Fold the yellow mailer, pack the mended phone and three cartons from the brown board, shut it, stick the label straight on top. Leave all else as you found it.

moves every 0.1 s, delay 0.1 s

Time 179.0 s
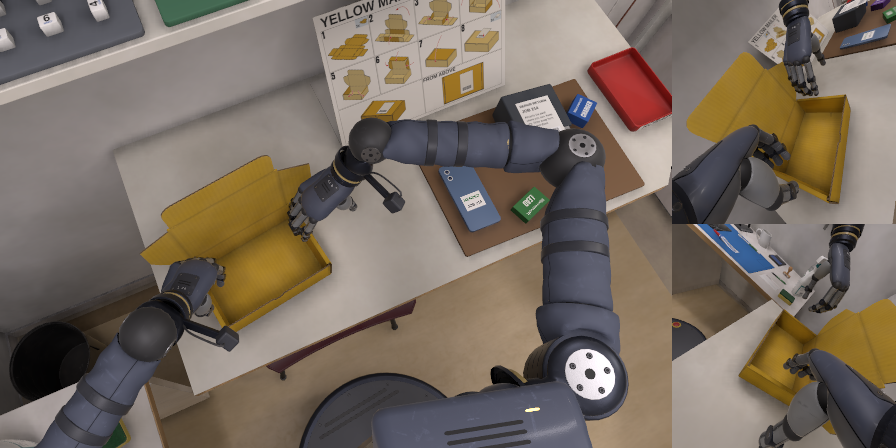C570 R497739341505600503414506449094t515492624i521601625m504601625r487602622l473599605e590688346 L442732301501600500477501403031t515476624i521430626m504430625r487430622l472428609e399695210

R550492514499502500500e546496486 L450498479500519500500e502498467
R550495516499502500500l499502499e545502483 L449499478500519500500
R550497517499503501500e541501481 L449499477500518500500
R551500517499503501500 L451499478499519500500
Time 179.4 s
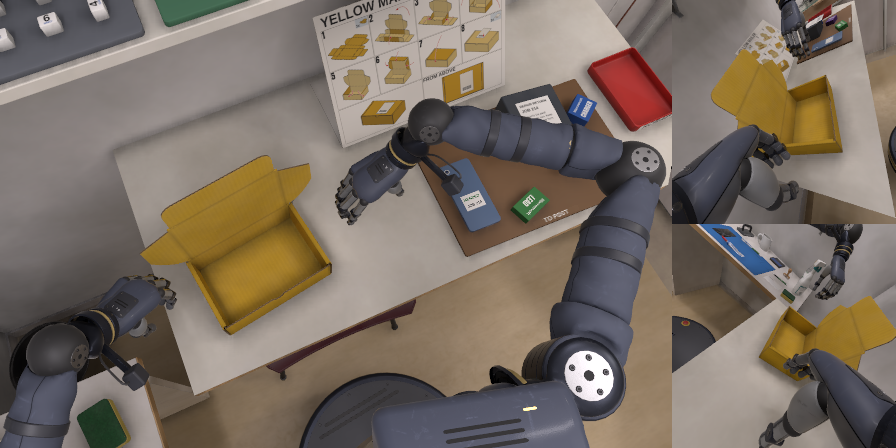C570 R519735348504600502412504452093t515492624i521601625m504601625r487602622l472600604e611687340 L420731291500600500451501413031t515476624i521430626m504430625r487430622l472428609e399694195

R551499518499503500500 L452498479499519501500
R551499518499503500500 L468499486500513500500
R550498518499502501500 L488501495
R550498517500502501500
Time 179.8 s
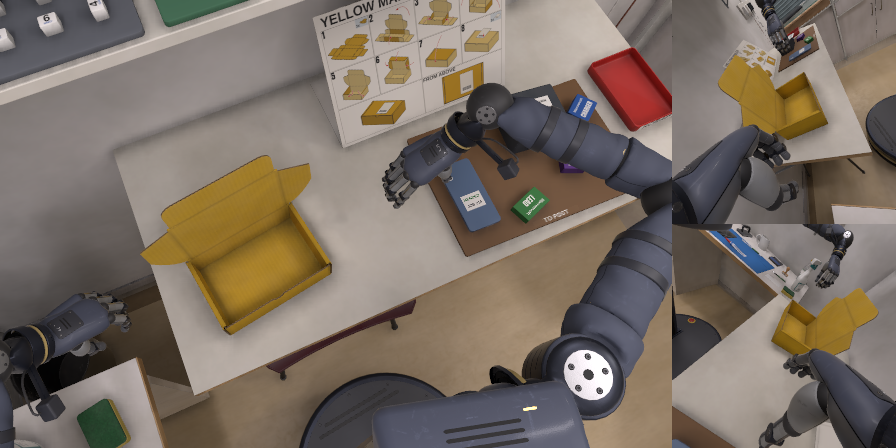C570 R542735355502600501410502456093t515492624i521601625m504601625r487602622l472601604e627688331 L404730284501600501433501425031t515476624i521430626m504431625r487430622l472428609e400694191

R551499517500503500500
R550500518499503500500l500499500
R547503517499502500500
R533516511500502500500
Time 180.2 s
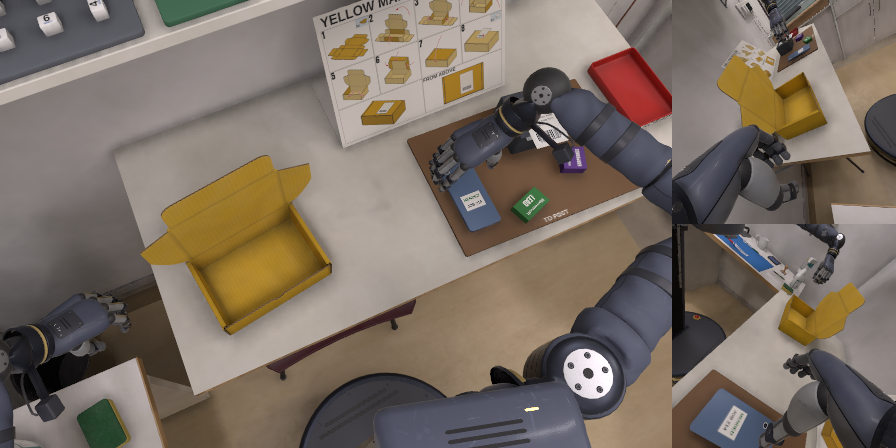C570 R564735363500600500408500460093t515492624i521601625m504601625r487602622l472600604e638689321 L404730284501600500433501425031t515476624i521430626m504431625r487430622l472428609e400694192

R516530505l500501500 L500500500
R506525502
R501510501
R499502500500500500500
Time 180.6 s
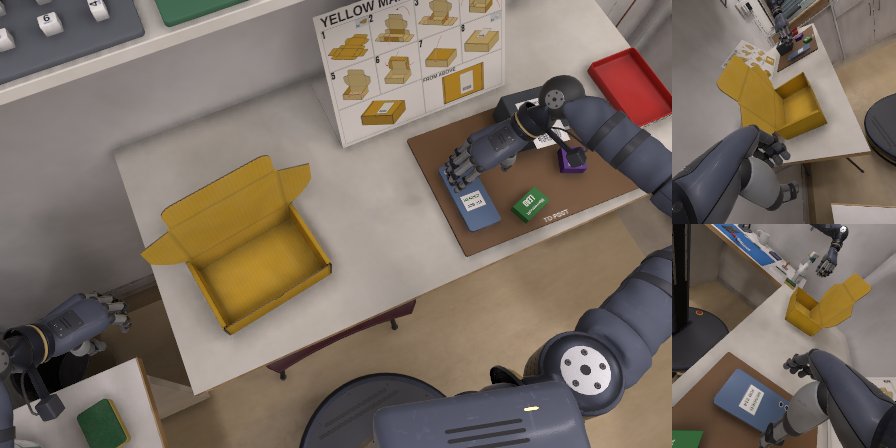C570 R571744366500600500408500461093t515492624i521601625m504601625r487602622l472601604e641690318 L404730284501600500433501425031t515476624i521430626m504431625r487430622l472428609e400694192

hold
hold
R500511499
R500525499
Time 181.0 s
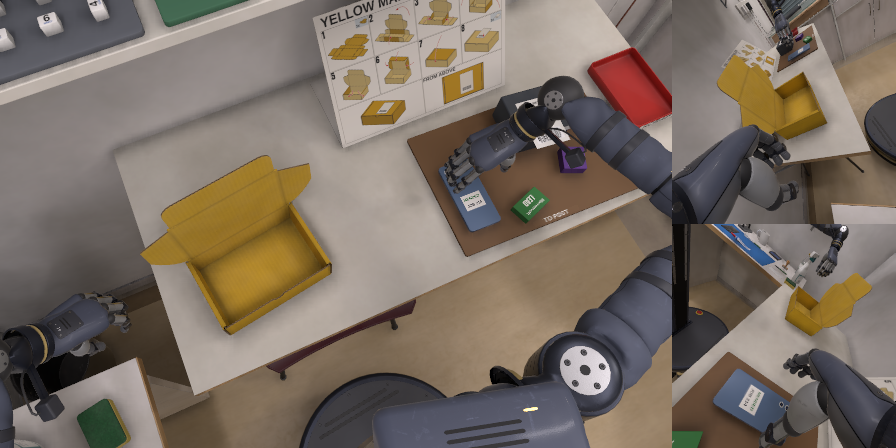C570 R570744366500600500408500461093t515492624i521601625m504601625r487602622l472601604e641690318 L404730284501600500433501425031t515476624i521430626m504431625r487430622l472428609e400694192

R500531499500501500500
R500529499e499501503
R500526499500500500500
R500523500
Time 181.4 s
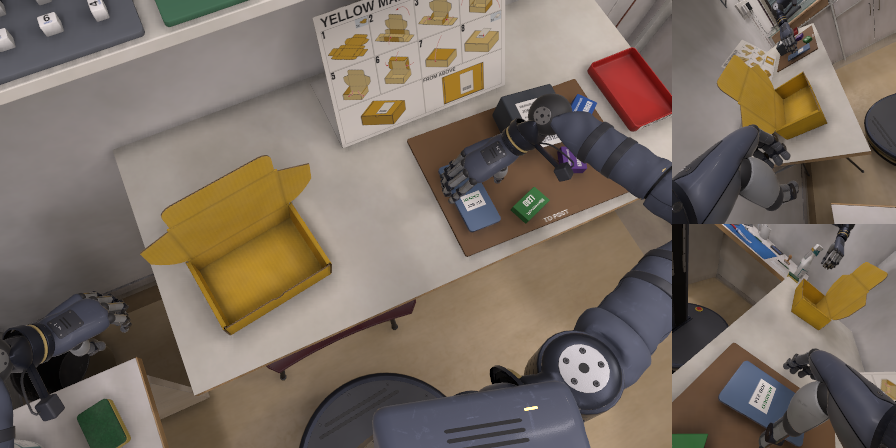C570 R570757365500600500408500462093t515492624i521601625m504601625r487602622l472601604e640691319 L404730284501600500433501425031t515476624i521430626m504431625r487430622l472428609e400694192

R501520499
R500514500
R500507500
hold
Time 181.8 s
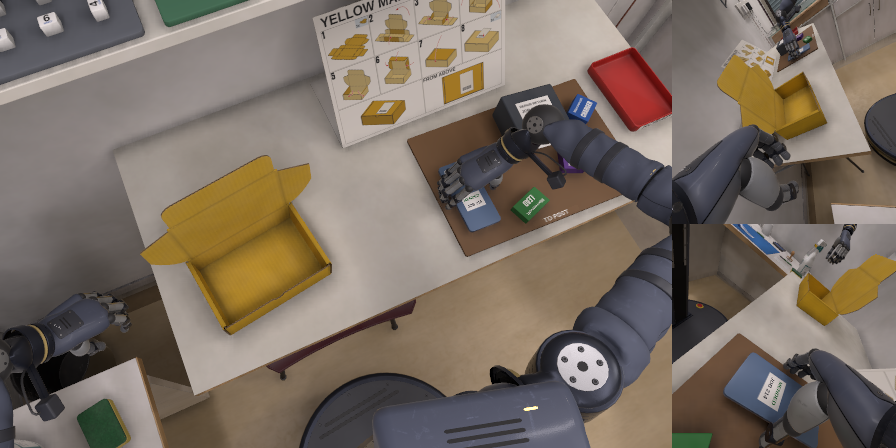C570 R570765365500600500408500462093t515492624i521601625m504601625r487602622l472601604e639692320 L404730284501600500433501425031t515476624i521430626m504431625r487430622l472428609e400694192

R500500499
hold
Rt500502500i500498500m500498500r500497500
Rt500504500i500495500m500495500r500495500l500499501
Rt500504500r500495500
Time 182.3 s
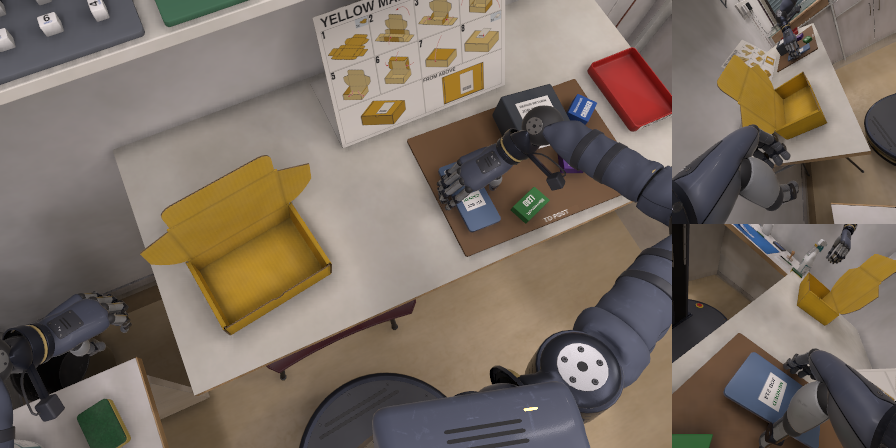C570 R570765365500600500408500462092t515493624i521600626m504601625r487601622l472601604e639693321 L404730284501600500433501425031t515476624i521430626m504431625r487430622l472428609e400694192

R500500500t500504500i500496500m500495500r500495500l500498501
Rt500504500i500496500m500495500r500495500l501496502
Rt500504500i500496500m500495500r500495500l500495502
Rt500504500i500496500m500495500r500495500l500495502
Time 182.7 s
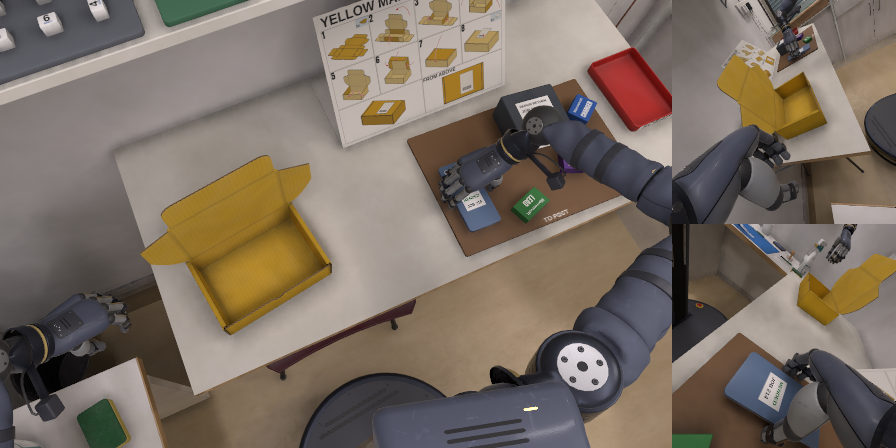C570 R570765365500600500408500462080t515498625i521594626m504594625r487595621l472598606e639693321 L404730284501600500433501425031t515476624i521430626m504431625r487430622l472428609e400694192

Rt500504500i500496500m500495500r500495500
Rt500504500i500496500m500495500r500495500l500494502
Rt500504500i500496500m499500500r500495500l500490502
Rt500501500i501500500m499500500r500499500l500495501
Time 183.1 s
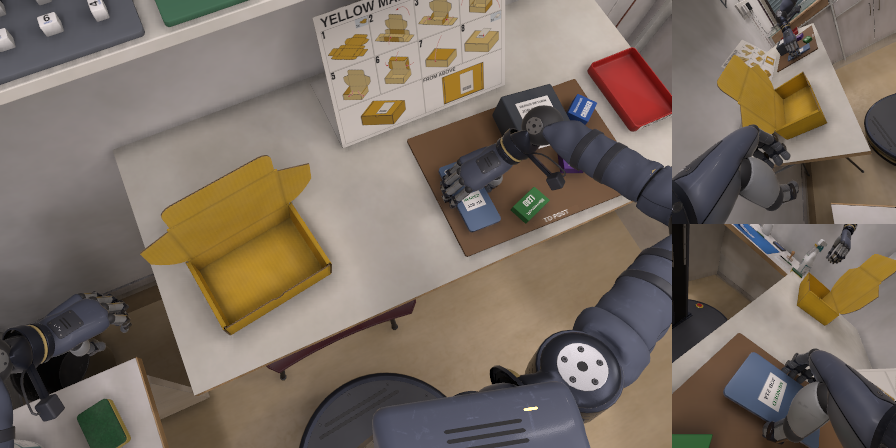C570 R570765365500600500408500462072t515502625i521589626m504589625r487589621l472592608e639693321 L404730284501600500433501425031t515476624i521430626m504431625r487430622l472428609e400694192

Rt500510500i500496500m500498499r500499500
Rt500519500i500492500m500495500r500498500
Rt501523499i499489500m500494499r500497500
Rm500494500
Rt501523499i500488500m500492500l500498500
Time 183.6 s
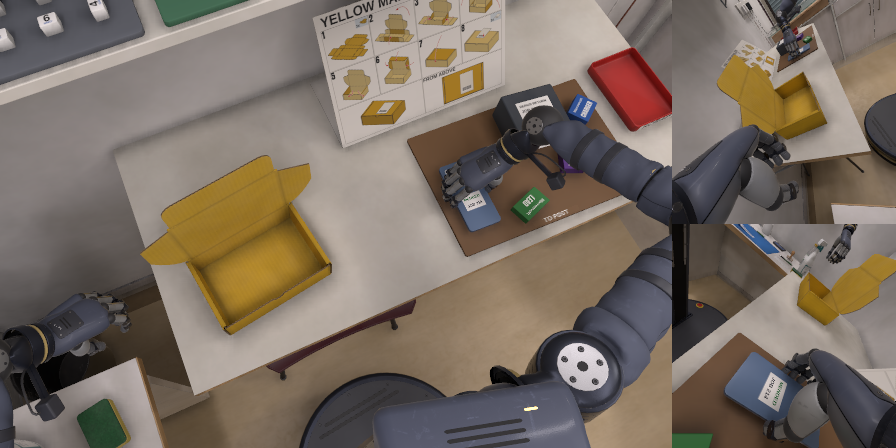C570 R570765365500600500408500462069t515505625i521588625m504589625r487588621l472587609e639693321 L404730284501600500433501425031t515476624i521430626m504431625r487430622l472428609e400694192

Rr501496500
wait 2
R500491500
R500481500
R500468500
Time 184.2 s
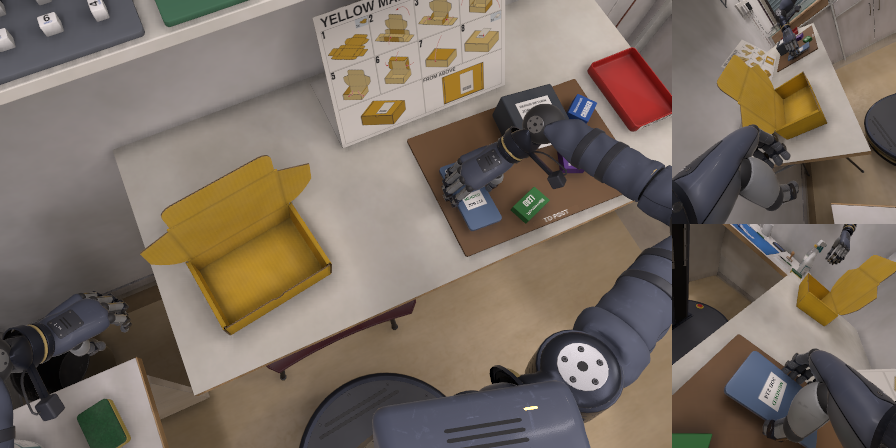C570 R570763365500600500408500462068t516505625i521588625m504588626r488587621l472585609e639692320 L404730284501600500433501425031t515476624i521430626m504431625r487430622l472428609e400694192

R499459499500501500500
R493456497500504500500
R483458494500508500500
R467468489500515500500t499523499m501492499r500497500
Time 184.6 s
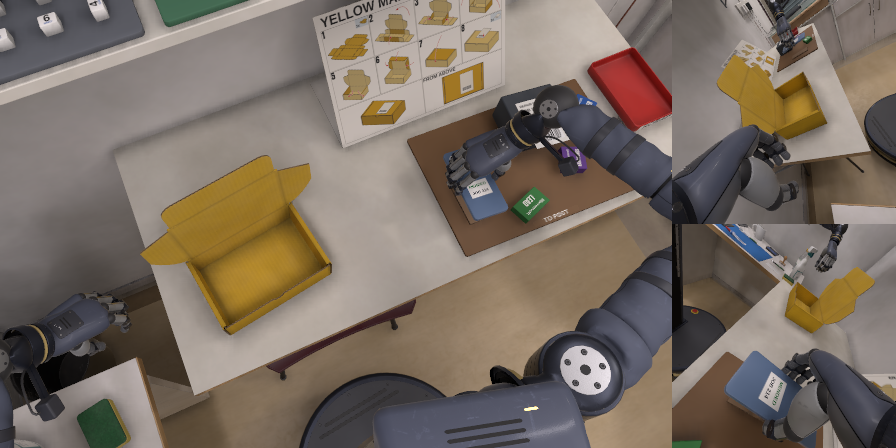C570 R568746364500600500406500466068t516505625i521588625m504588626r488587621l472585609e641690318 L404730284501600500433501425031t515476624i521430626m504431625r487430622l472428609e400694192

R454480485500522500500
R447489482500526500500
R445494481500528500500e489496513 Le500500499
R446496482500527501500e483496518
